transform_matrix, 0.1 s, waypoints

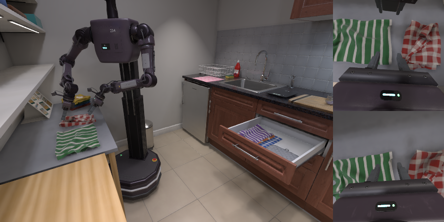R 351 -309 900, 31 -29 -90, -76 -64 -6, 49. L 239 -187 899, 45 -48 -75, -76 -64 -5, 48. Base. Camera 1168 614 1356, -90 -21 -39, -22 98 -2
right matrix: 0.567 -0.762 0.313 0.351 -0.706 -0.645 -0.292 -0.309 0.425 -0.055 -0.904 0.900; gripper: 0.049
left matrix: 0.462 -0.763 0.452 0.239 -0.599 -0.644 -0.475 -0.187 0.654 -0.051 -0.755 0.899; gripper: 0.048
base: 0.000 0.000 0.000

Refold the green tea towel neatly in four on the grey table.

right matrix: 0.567 -0.762 0.313 0.352 -0.706 -0.645 -0.292 -0.309 0.425 -0.055 -0.904 0.846
left matrix: 0.462 -0.763 0.452 0.239 -0.598 -0.644 -0.476 -0.188 0.655 -0.050 -0.754 0.847
base: 0.000 -0.001 0.001
